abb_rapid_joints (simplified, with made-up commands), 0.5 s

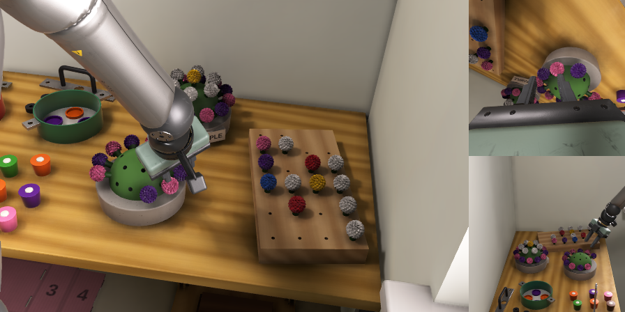R joints 13 14 -11 132 69 19 50, 480 -130 134, 50 6 -87, -60 74 -29, 38. Torso joints 536. Camera -218 -307 736, 78 9 -62, 14 -99 4
MoveAbsJ [13.5,14.2,-11.0,132.4,68.8,18.7,50.1], v10, fine, tool0;
g_MoveTo 37.7;
Set_torso [536.2];

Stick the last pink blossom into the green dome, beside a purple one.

MoveAbsJ [-1.7,20.5,-23.1,124.3,44.2,11.2,62.4], v150, fine, tool0;
